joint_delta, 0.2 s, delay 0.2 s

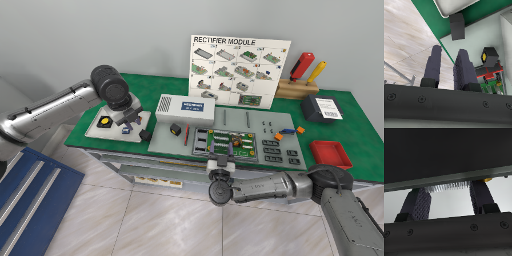R joints 53 35 -97 123 -40 -104 -84, 479 -142 58, 98 -22 1, 22 98 0, 57. L joints 89 38 -86 95 90 -94 -82, 555 179 151, 0 0 -100, 64 -76 0, 21. Torso joints 279. Camera 230 -6 585, 55 -5 -84, -9 -100 0

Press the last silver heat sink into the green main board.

R500499500498501501501511
